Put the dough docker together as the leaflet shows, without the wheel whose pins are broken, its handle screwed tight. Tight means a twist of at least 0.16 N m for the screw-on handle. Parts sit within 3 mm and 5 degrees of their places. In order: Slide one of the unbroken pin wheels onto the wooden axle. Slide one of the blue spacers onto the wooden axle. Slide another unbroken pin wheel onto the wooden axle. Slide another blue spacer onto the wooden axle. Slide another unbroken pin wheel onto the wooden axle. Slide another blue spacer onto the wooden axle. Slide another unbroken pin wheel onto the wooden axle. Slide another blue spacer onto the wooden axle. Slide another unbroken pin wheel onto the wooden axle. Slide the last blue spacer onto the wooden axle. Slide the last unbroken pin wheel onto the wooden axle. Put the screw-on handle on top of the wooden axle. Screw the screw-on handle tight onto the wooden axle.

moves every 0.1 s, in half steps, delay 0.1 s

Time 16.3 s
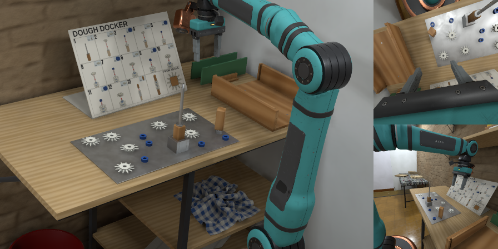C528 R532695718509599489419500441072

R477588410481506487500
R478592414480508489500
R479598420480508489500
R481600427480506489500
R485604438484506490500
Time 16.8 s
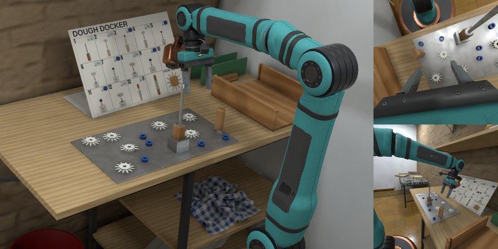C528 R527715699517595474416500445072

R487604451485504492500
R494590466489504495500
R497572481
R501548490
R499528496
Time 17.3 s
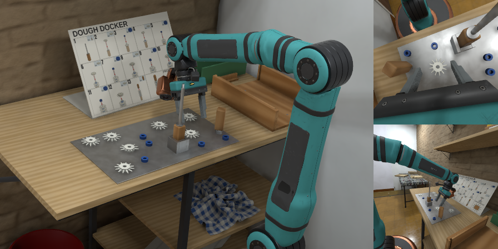C528 R525736690522591465415500447072

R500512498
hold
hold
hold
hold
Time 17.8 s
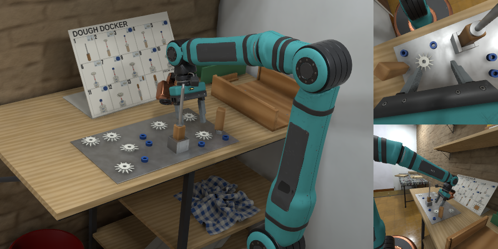C528 R525739690522591465415500447072

hold
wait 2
R502482499500498500500
R503468497500494500500
R505450497500482500500
R506442500500472500500
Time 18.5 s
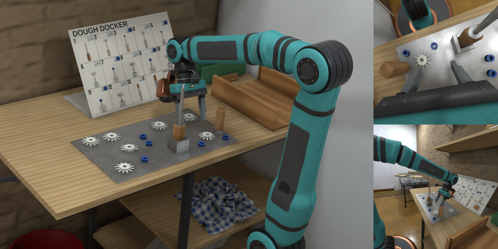C528 R525736690522591466416500446072

R508438502500462500500
R508438502500458500500
R508440500500454500500
R506444500500454500500
R506446501500454500500
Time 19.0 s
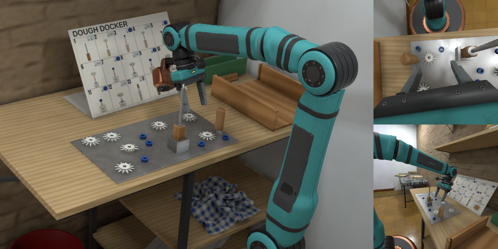C528 R527722690531591474436500423072

R506450501500456500500
R508450502500456500500
R508452502500456498500
R506452501500454498500
R506454501500454500500
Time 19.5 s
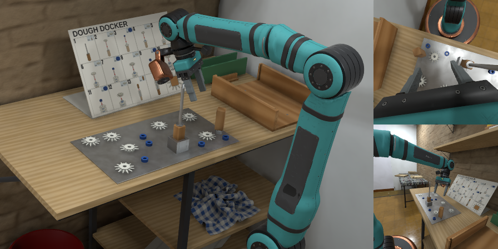C528 R528712691538591487467500406072

R506456501500454500500
R508456502500456500500
R505456503500456500500
R506458501500456500500
R506458501500454500500
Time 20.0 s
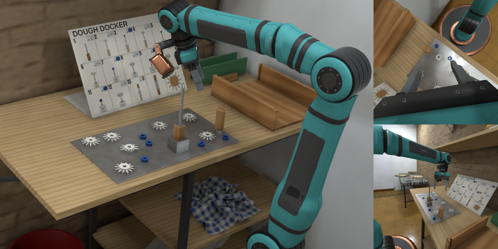C528 R529702692541591500501500400072

R506458501500454500500
R506458501500454500500
R506458501500456500500
R508458502500456500500
R508458502500456500500
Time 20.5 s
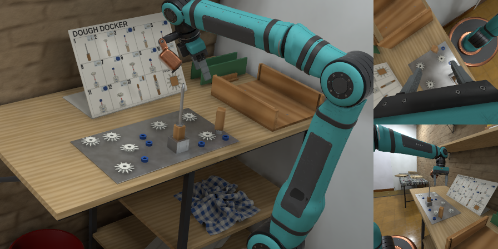C528 R530693692538591514536500407072

R508458500502454500500
R509456498502454500500
R511458499502456500500
R513460497500456500500
R518472494500458500500
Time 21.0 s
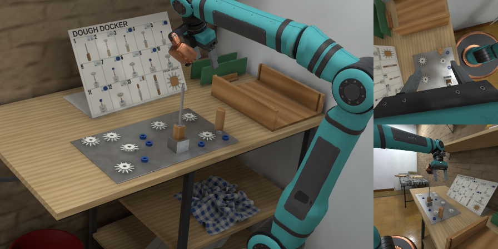C528 R532684692530591527566500425072

R520486493500460500500
R521508491500460500500
R518526494500458500500
R514540495500456500500
R509546496500454500500
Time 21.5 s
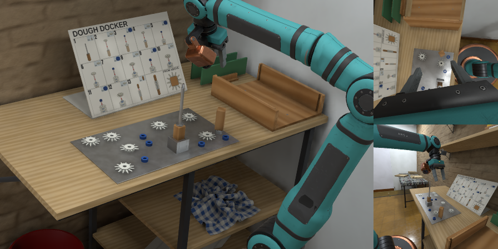C528 R535684691520591535587500450072

R507550496502454500500
R505554495502454500500
R505558495500456500500
R505564497500458500500
R505574497500466500500
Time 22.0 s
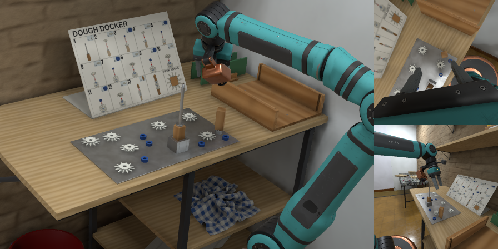C528 R537697691507591540599500483072

R505586495500478500500
R505602495500488502500
R505616495500496502500
R505622497
R505618497
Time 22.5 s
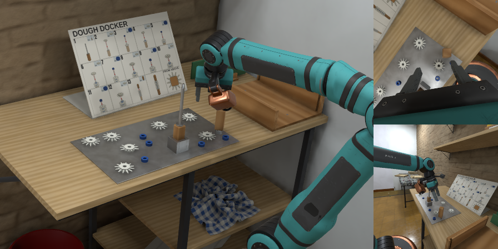C528 R538719690501591541600500496072

R502598499
R502574499
R500548498
R500530498
hold
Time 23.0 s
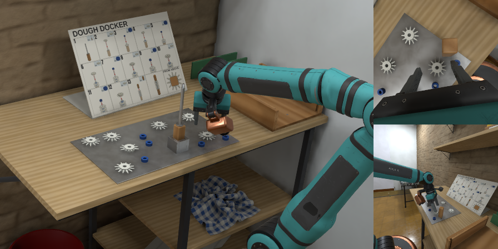C528 R538737690501591541600500496072

hold
hold
R500510500
R500524500500498500500
R500538500
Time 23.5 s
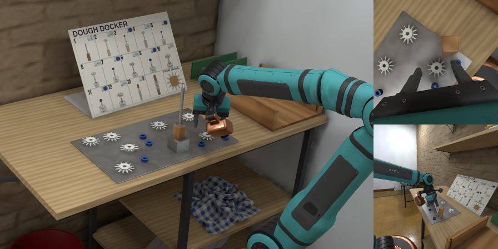C528 R538740690501591541600500496072

R500540498
R502534499
R500522498
hold
hold
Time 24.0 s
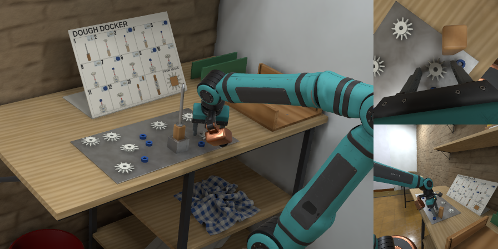C528 R538747690501591541600500497072

hold
R502500500500500500460
R502500500500500500460
R500500500500500500460
R500498498500500500490
R500498498500500500490
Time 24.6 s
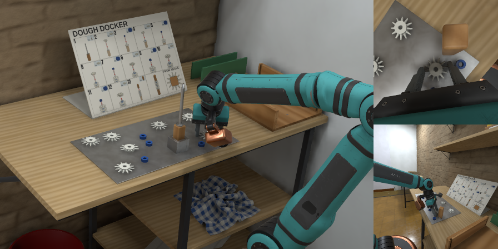C528 R538747690501591541600500497057

R500498498500500500490
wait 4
R500482500
R500462500
R500430498500498500500
R499404496500496500500
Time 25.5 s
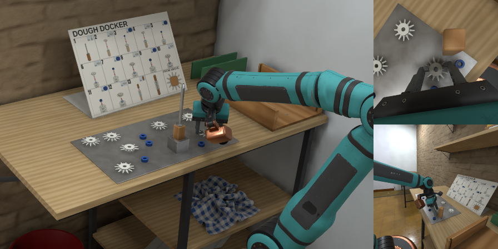C528 R538744690501591540600500497057

R495382495502494500500
R491370494502492500500
R488366491500490500500
R485366486500488500500
R478368480500488500500
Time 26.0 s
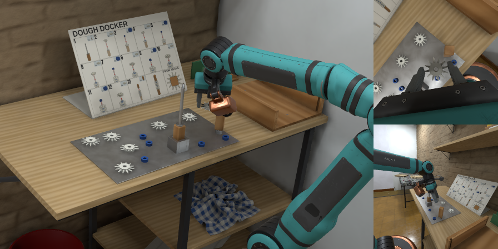C528 R536717689499591541600500503057

R470372472500488500500
R456382462500490500500
R442398450500490500500
R429428439500490500500
R422458431500492500500
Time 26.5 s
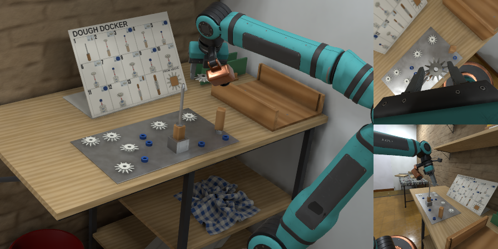C528 R528691681495591541599500511057

R429488437500494500500
R443506448
R463512468
R478510480
hold
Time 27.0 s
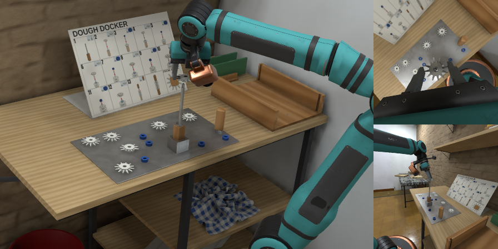C528 R515689670494591541599500514057

R497502495
hold
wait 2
R500502498
R502506499
R502512499
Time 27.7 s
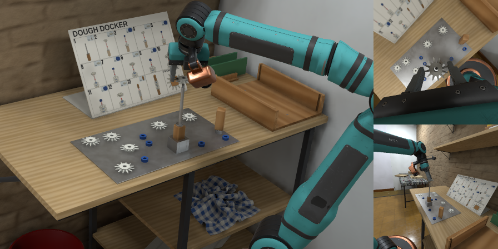C528 R514690669494591540599500515057

R502518499
R500522498
R500528498
R500538498
R500552498
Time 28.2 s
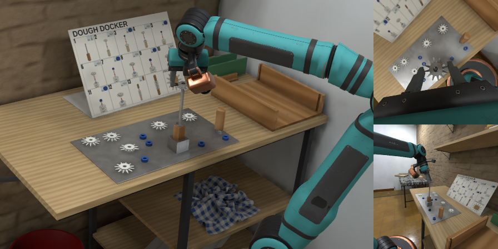C528 R514695669494591540599500515057

R500570498
R500584498
R500594498
R500594498
R502582499
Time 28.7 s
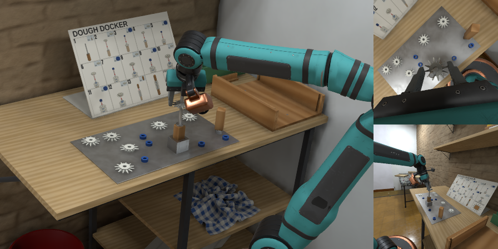C528 R514713669494591541599500514057

R502568499
R502546499
R500528498500498500513
R500512498
hold
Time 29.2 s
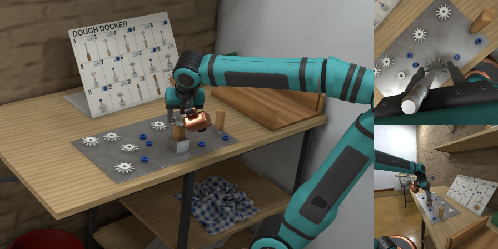C528 R514725669494591540599500515069

hold
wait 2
R502484492
R504470483
R517462457
R532466432
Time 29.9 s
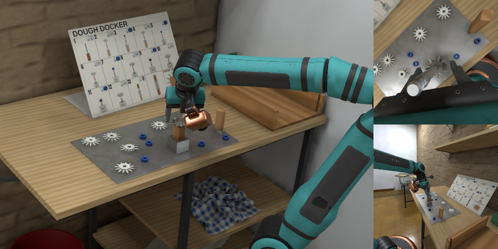C528 R515722668494591540599500515070

R553480422
R569498437500500500468
R585518474
R590530510498502500500
R584534542
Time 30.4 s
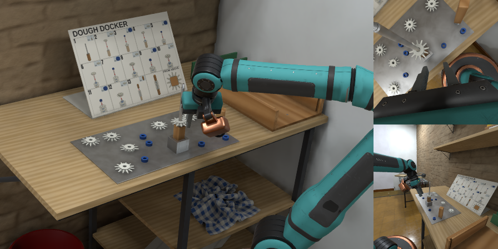C528 R528721656494591541599500515038

R572534557
R560534567
R552532571
R548530572
R545530575
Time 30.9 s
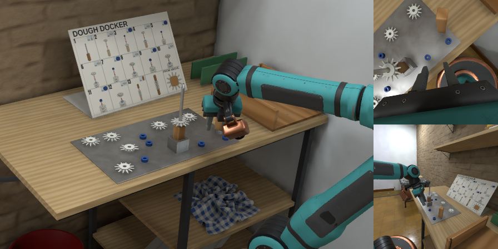C528 R543729669494592540599500515038

R542532579
R540534580
R531532572
R525528558
R515522537
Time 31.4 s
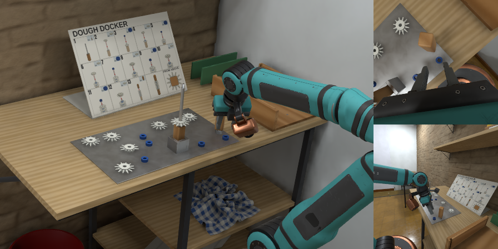C528 R551736686494592540599500515038

R509514521
R504508509
hold
hold
hold
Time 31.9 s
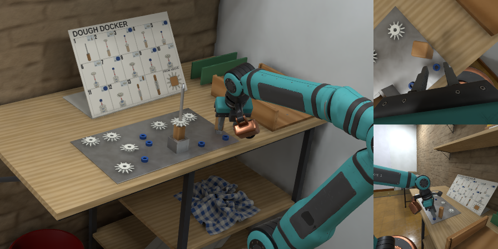C528 R553739690494591540599500515038

R500510500
R500524502
R500538502
R500542502
R500534500
R500524500
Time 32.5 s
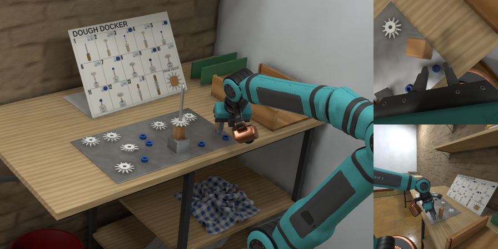C528 R553744690494591540599500515038

hold
hold
hold
R500498498500500500462
hold
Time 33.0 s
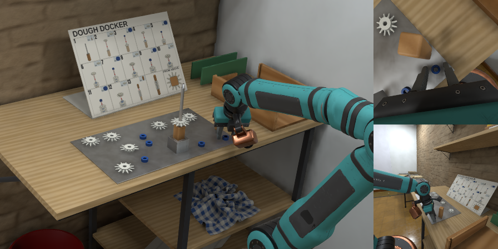C528 R553748690494591540599500515038

hold
R500500500
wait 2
R500484500
R498468500
R496440499
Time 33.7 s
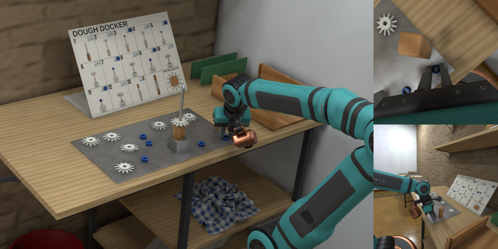C528 R553747690494591540599500515020

R495418497
R489396493
R484384492
R474380487
R467382483
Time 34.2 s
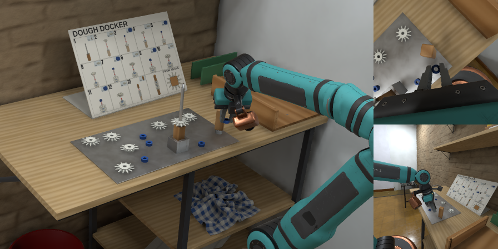C528 R551729689494591540599500514020

R458388477
R449392475
R438398468
R429406464
R418418459
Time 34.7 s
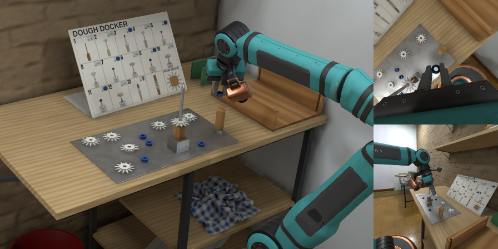C528 R542704684495591541599499514020

R410432455
R407450452
R409468452
R423486460
R442498469
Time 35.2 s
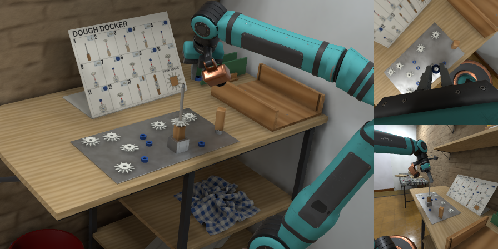C528 R523690674495591541599499514020

R464504481
R479504486
hold
hold
hold
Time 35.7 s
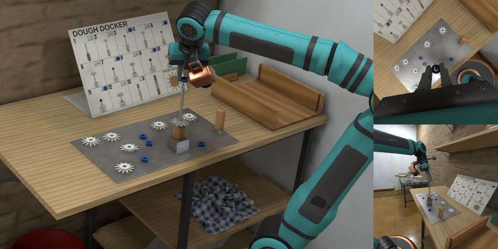C528 R514690669494591540599500514020

hold
R500502498
R500506498
R500512498
R500518498
R500522498
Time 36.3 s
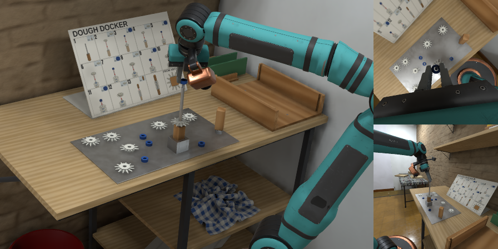C528 R514691669494591540599500514020

R502524499
R502534499
R502546499
R500564498
R500578498
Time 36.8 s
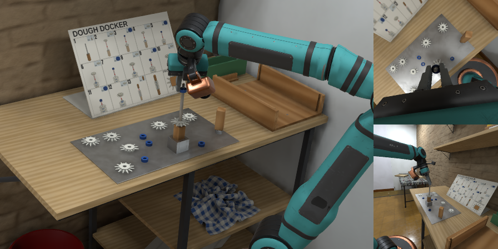C528 R514699669494591540599500515020

R500586498
R500586498
R500574498
R500560498
R500540498
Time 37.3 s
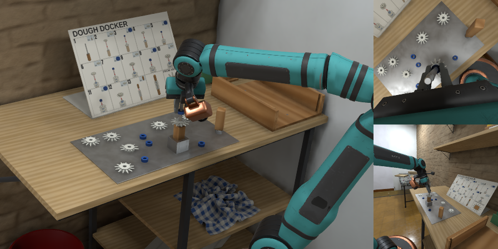C528 R514718669494591540599500514020

R502526499500500500514
hold
R502504499
hold
hold
R500498498
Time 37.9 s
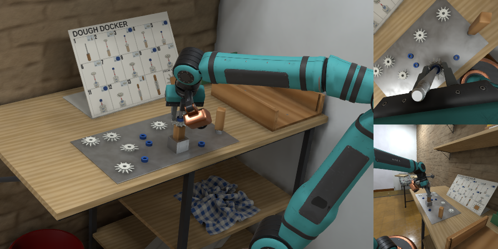C528 R514722669494591540599500514034

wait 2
R501484494
R501466488500502500500
R502444469500510500500
R498430452500518502500
R491428438500530500500
R482432434500538500538
